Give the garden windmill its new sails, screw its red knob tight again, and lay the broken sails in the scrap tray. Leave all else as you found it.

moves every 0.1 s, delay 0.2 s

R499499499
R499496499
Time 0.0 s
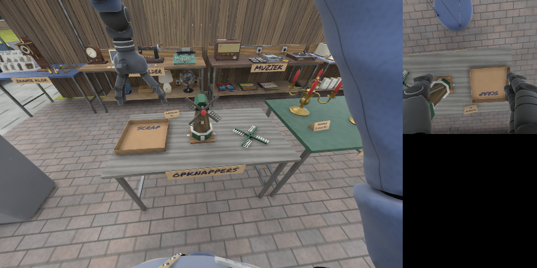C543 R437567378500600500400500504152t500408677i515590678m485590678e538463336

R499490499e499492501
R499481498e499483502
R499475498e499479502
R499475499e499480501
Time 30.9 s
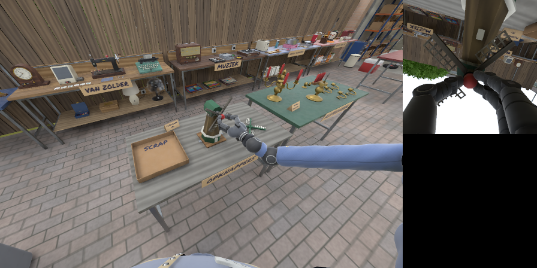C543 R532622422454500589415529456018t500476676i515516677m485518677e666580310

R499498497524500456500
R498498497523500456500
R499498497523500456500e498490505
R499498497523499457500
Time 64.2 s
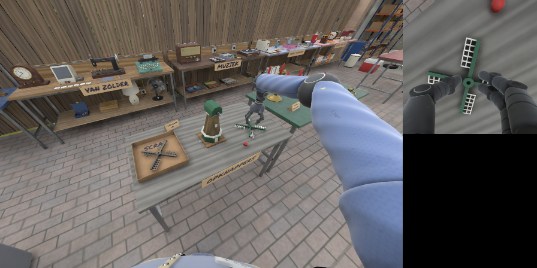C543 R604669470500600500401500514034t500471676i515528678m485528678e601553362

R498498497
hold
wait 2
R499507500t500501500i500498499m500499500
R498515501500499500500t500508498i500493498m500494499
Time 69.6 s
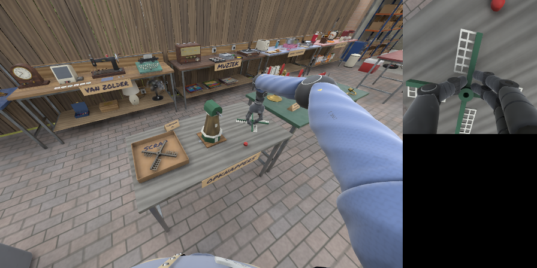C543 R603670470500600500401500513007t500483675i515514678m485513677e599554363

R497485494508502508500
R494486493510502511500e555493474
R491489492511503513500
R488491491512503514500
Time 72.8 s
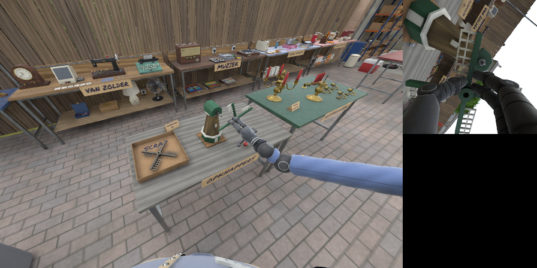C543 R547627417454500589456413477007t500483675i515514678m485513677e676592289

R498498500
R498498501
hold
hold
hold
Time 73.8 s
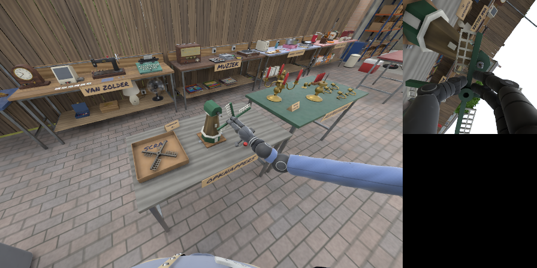C543 R543626417454499589456413476007t500483675i515514678m485513677e674593291

R476496494501500500500e490509512
R481496497
R485497499501499500500
R490498502
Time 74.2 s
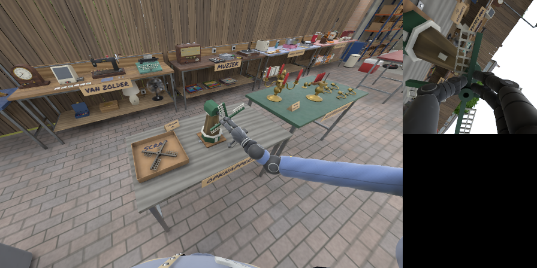C543 R531625414453498588457413475007t500483675i515514678m485513677e669599298

R493498503
R496499502
R498499500
hold
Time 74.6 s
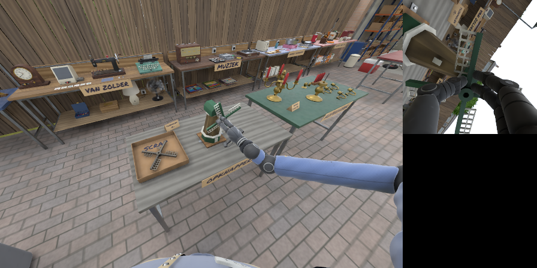C543 R527624415452497588457413474007t500483675i515514678m485513677e667600300

hold
R498498503
R496498507500501500500
R494499509
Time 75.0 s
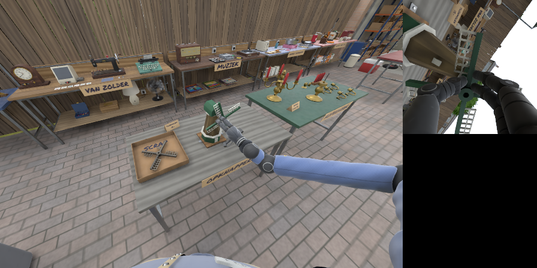C543 R527624415452497588457413474007t500483675i515514678m485513677e667600300

R493499509
R493498508
R495498506
R497498503
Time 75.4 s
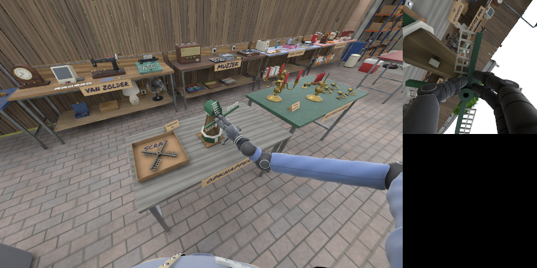C543 R525624420453497588457413475007t500483675i515514678m485513677e664601303

R498498501
Ri500479490m500482492
hold
hold
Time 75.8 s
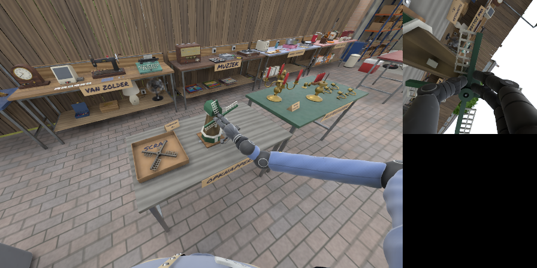C543 R524624421453497588457413475007t500483675i515514678m485513677e663601305

R497499503e499497504
R495499507
R494498507
R495498505
R497499503
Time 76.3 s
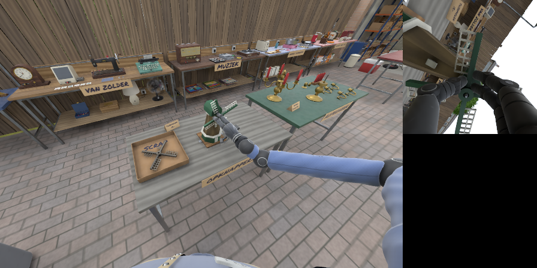C543 R523624423453497588457413475007t500483675i515514678m485513677e662601307

R498499501
hold
hold
R499499500t500512495i500489496m500491497
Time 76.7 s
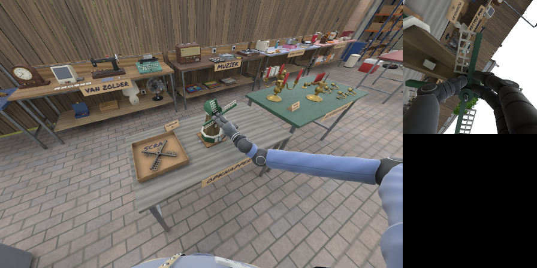C543 R522624425453497588457413475007t500483675i515514678m485512677e661601308

R500499499t500499500i500499500m500499500
Rt500499500i500501500m500501500
R499498499t500498500i500503500m500503500
Rt500498500i500503500m500503500
hold
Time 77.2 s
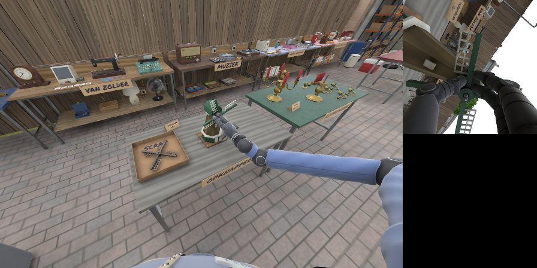C543 R523624425453497588457413475011t500481676i515516678m485514678e661601308

hold
Ri500503500m500504500
R500499498t500497501i500505500m500506500
R501499495t500490501i500511500m500512500
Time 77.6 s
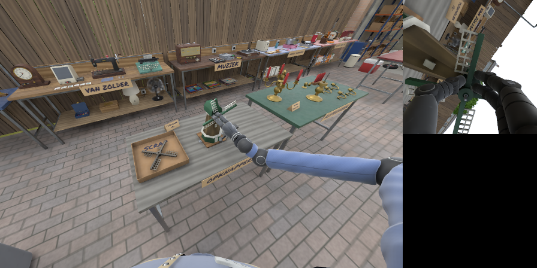C543 R523624425453497588457413475015t500479676i515518678m485517678e661601307

R503499492
R505498488m500507500
R507499484
R510501480498499498500
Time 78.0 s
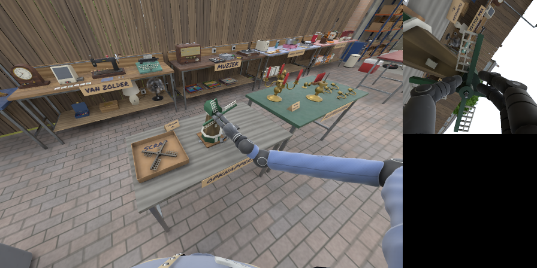C543 R524624422453497588457413475035t500470677i515528678m485528678e662601306

R514504479495498495500e520479481
R518509485491497492500e523468481
R522513492488496490500e524461481
R524515497486495489500
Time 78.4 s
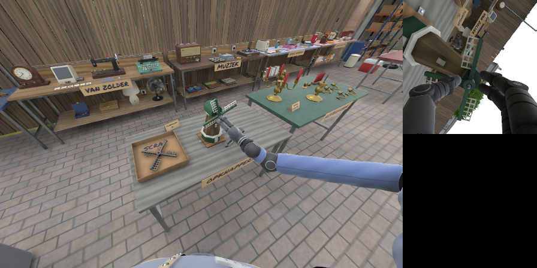C543 R529626414452504587453414478037t500469677i515529678m485529678e668597299

R524516500486494488500
R525516503486494488500
R525515505487495487500
R524514506487495487500
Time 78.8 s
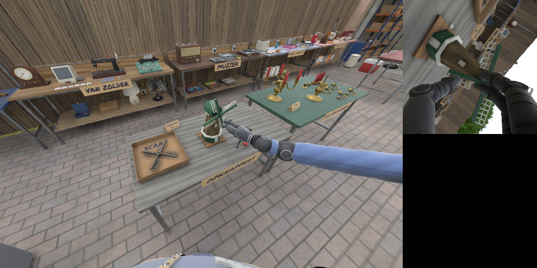C543 R540634413448528581441420491038t500469677i515529678m485529678e676582293

R523514507486494487500
R523514508487495487500e497474512
R522513507487495486500e493477517
R521512507487495486500e491482519
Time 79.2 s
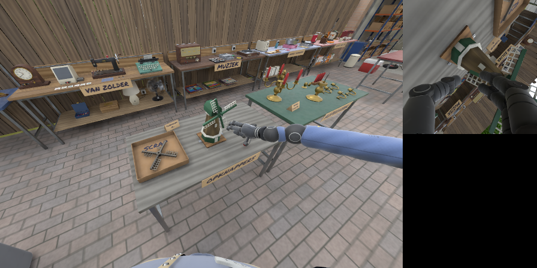C543 R551642416450552569428431499038t500469677i515529678m485530678e679571292

R521512508487496486500e488483523
R521512508487496486500e486483526
R520513508487496487500e482485529
R519513509487496487500e481485531
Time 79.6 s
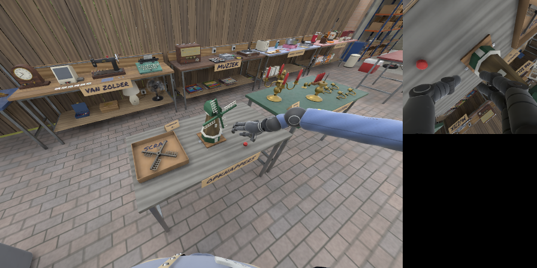C543 R561649419458572555415447506038t500469677i515529678m485530678e676563299

R518512509487496486500
R518513508486497486500
R516511508487497487500
R515514507487497487500
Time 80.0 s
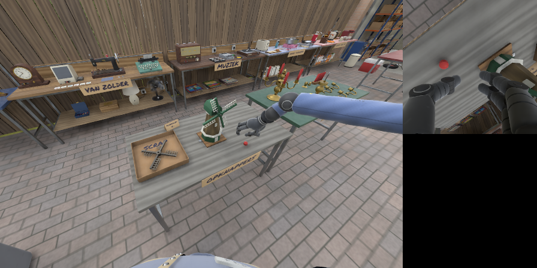C543 R571654422471588537407465509038t500469677i515530678m485530678e668555311

R515515507486497487500
R512515507487497488500
R509515506488497489500
R506514504490498491500
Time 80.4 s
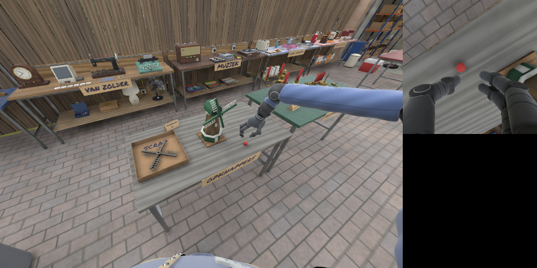C543 R579661425486597517402484510038t500469677i515530678m485530678e657550326

R502511503493498493500
R500509501494499494500
R499506500496499495500
hold
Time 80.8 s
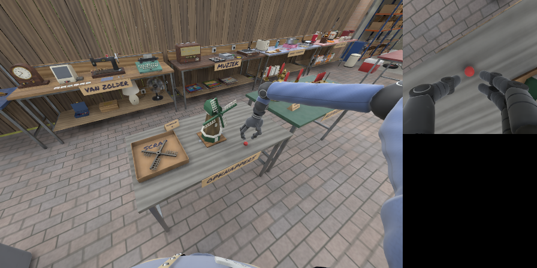C543 R583667426497600503400496509038t500469677i515530678m485530678e645549337

R498500499499500499500
R499499499
hold
hold
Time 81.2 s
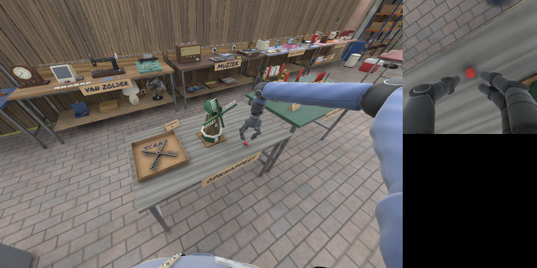C543 R583669426500600500400500508038t500469677i515530678m485530678e640549341

hold
R499508500t500498500i500502500m500502500
R500517502
R500521501
R499518501
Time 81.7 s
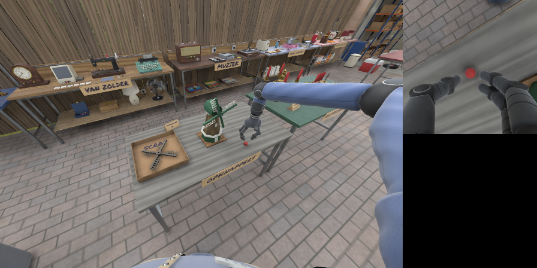C543 R583670427500600500400500508038t500469677i515530678m485530678e639550341

R499515499
R499512499
R499509499
R499507499
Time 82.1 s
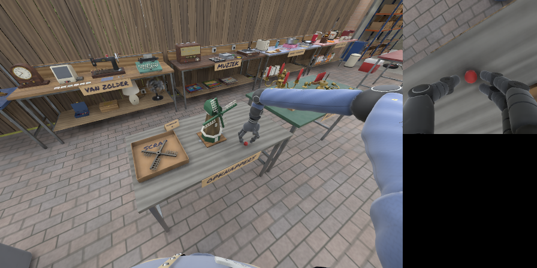C543 R583680427500600500400500508041t500467677i515531678m485531678e638556342

R499505499
R499504499
hold
hold
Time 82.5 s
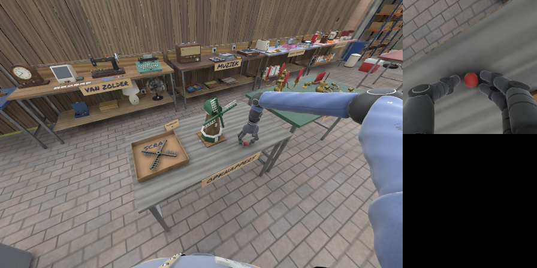C543 R583683427500600500400500508041t500467677i515531678m485531678e637558343

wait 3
R500498499
hold
R500498500
hold
hold
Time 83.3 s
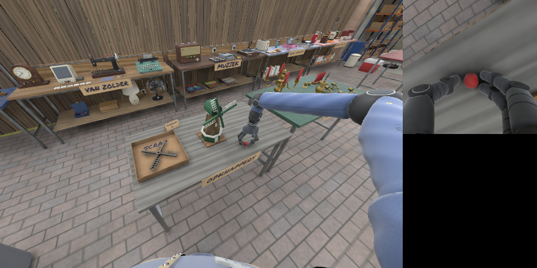C543 R583684427500600500400500508041t500467677i515531678m485531678e638558343

hold
Rt500506500i500495500m500495500
hold
Rt500506500i500495500
Rt500506500i500495500m500495500
